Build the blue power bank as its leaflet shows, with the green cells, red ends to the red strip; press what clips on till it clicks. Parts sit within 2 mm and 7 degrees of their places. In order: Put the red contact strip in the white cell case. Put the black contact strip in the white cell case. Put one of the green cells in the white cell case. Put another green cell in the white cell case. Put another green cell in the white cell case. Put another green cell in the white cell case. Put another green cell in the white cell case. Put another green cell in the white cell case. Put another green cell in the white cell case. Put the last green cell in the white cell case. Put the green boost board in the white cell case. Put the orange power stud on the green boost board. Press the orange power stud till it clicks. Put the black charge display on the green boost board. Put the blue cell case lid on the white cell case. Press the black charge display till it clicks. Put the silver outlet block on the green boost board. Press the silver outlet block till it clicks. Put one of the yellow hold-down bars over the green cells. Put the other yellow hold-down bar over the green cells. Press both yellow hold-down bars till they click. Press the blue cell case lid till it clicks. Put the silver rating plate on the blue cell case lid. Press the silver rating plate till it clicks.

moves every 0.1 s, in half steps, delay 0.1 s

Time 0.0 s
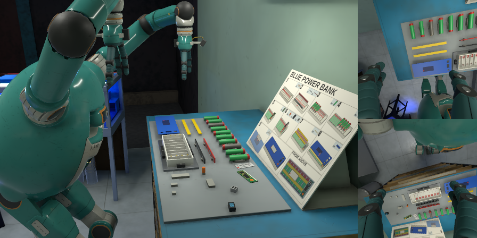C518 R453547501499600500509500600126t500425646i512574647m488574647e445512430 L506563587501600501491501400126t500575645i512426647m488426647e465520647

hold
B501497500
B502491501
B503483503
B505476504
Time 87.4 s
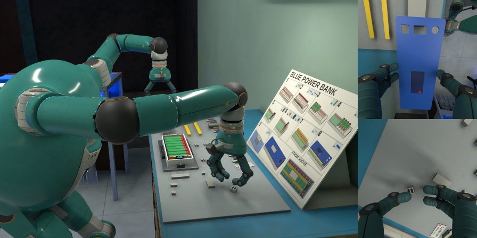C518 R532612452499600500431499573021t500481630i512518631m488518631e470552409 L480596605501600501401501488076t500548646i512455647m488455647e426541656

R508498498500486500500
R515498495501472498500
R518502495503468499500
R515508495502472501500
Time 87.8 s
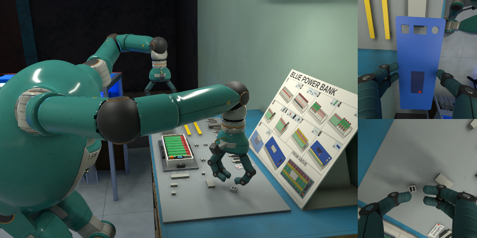C518 R534611451500600501422499563021t500481630i512518631m488518631e471553409 L480596605501600501401501488076t500548646i512455647m488455647e426541656

R508514498500482500500
R503516499
R500516500
R500514500
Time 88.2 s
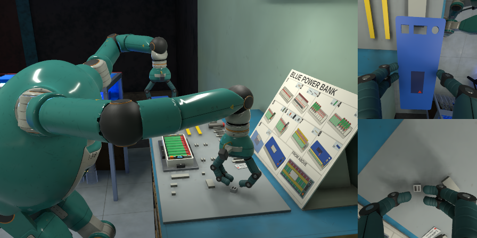C518 R535614451499600501416499554021t500481630i512518631m488518631e472554410 L480596605501600501401501488076t500548646i512455647m488455647e426541656

R500508500
hold
hold
Rt500504500i500496500m500495500
Rt500505500i500495500
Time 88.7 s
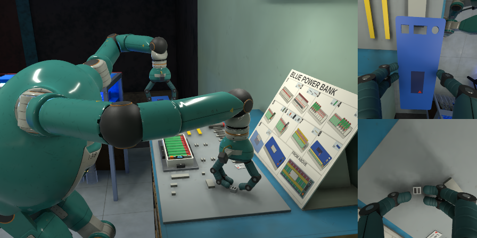C518 R535616451499600501416499554020t500481630i512518631m488518631e472555410 L480596605501600501401501488076t500548646i512455647m488455647e426541656

Ri500495500m500495500
Rt500504500i500495500m500495500
Rt500503500i500495500m500495500
Rt500503500i500495500m500495500
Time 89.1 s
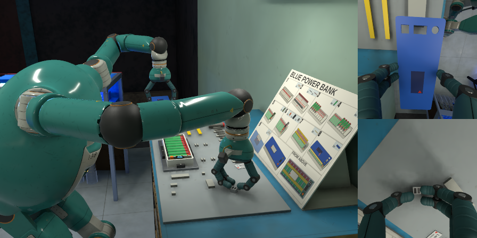C518 R535616451499600501416499554009t500486630i512512631m488511631e472555410 L480596605501600501401501488076t500548646i512455647m488455647e426541656

Rt500498500i500500499m500494500
Ri500500499m500494500
Rt500502498i500497498m500499499
hold
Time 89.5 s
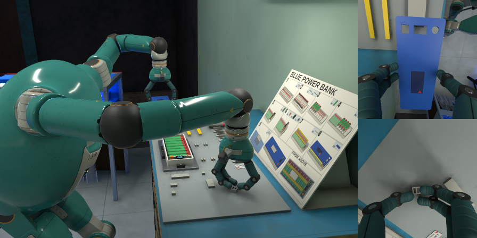C518 R535616451499600501416499554007t500485630i512512630m488505631e472555410 L480596605501600501401501488076t500548646i512455647m488455647e426541656

Rt500504499
Rt500503499
hold
R500498500
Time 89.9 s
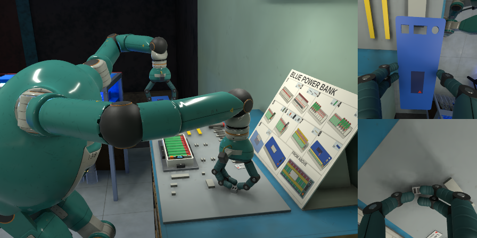C518 R535616451499600501416499554007t500486630i512512631m488507630e472555410 L480596605501600501401501488076t500548646i512455647m488455647e426541656

R496492502500498500500
R485480519500484500500
R470472540500468500500
R449468565500460500500e497478501
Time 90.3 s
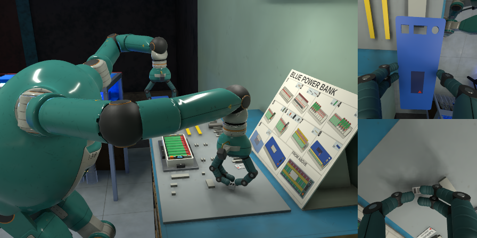C518 R532612455499600501410499543007t500486630i512512631m488507630e471553410 L480596605501600501401501488076t500548646i512455647m488455647e426541656

R434468584499462502500e503476509
R428472594499466502500e509482515
R427476596502466501500e513486520
R425484594501464503500e519488529
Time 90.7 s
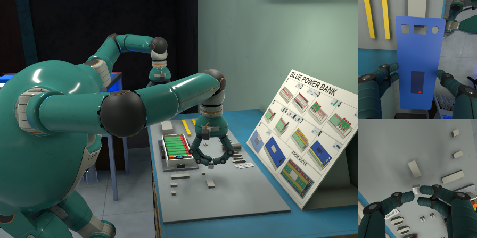C518 R517606474499600500402499517007t500486630i512512631m488507630e473549412 L480596605501600501401501488076t500548646i512455647m488455647e426541656

R429488592501464503500
R445502571501464503500
R464512546502464501500
R483512522500478500500
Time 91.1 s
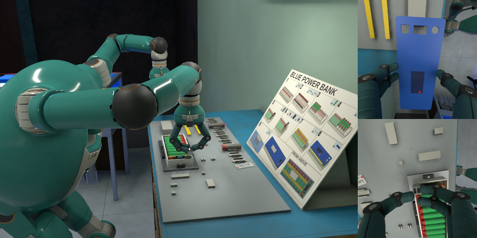C518 R504606490499600500401499487007t500486630i512512631m488507630e477549419 L480596605501600501401501488076t500548646i512455647m488455647e426541656

hold
R500500500502500501500
R501500498502500501500
hold
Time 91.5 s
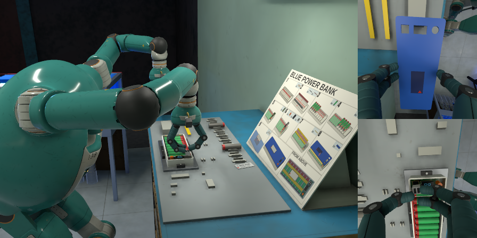C518 R504606491498600501401498486007t500486630i512512631m488507630e478549420 L480596605501600501401501488076t500548646i512455647m488455647e426541656

hold
R500504500500504500500
R503508499498510499500
R503512499498510499500
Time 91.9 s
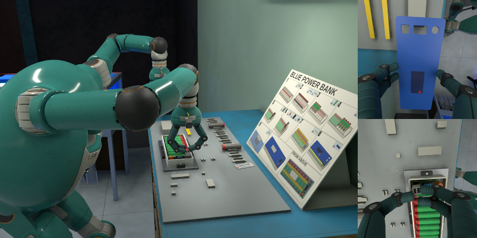C518 R504607491499600500401499490007t500486630i512512631m488507630e478550420 L480596605501600501401501488076t500548646i512455647m488455647e426541656

R503512499498510499500
R501510498
R500506500
R500504500
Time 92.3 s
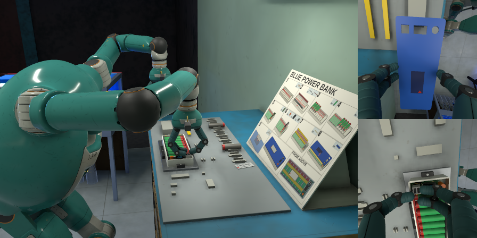C518 R504609490499600499400499494007t500486630i512512631m488507630e478551420 L480596605501600501401501488076t500548646i512455647m488455647e426541656

hold
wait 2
Rt500501499i500498499
Rt500499500i500499500
Rt500498500i500502500m500502500
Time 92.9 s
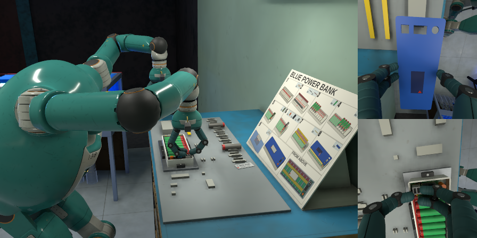C518 R504609490499600499400499494007t500486630i512512631m488507630e478551420 L480596605501600501401501488076t500548646i512455647m488455647e426541656

Rt500497500i500503500m500503500
Rt500495500i500506500m500509500
Rt500497500
Ri500503500
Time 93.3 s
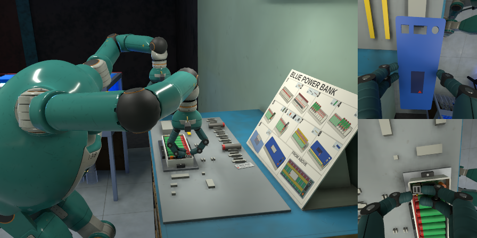C518 R504609490499600499400499494017t500481630i512516631m488514630e478551420 L480596605501600501401501488076t500548646i512455647m488455647e426541656

hold
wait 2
R500498500
R500494500
R500492500m500501500
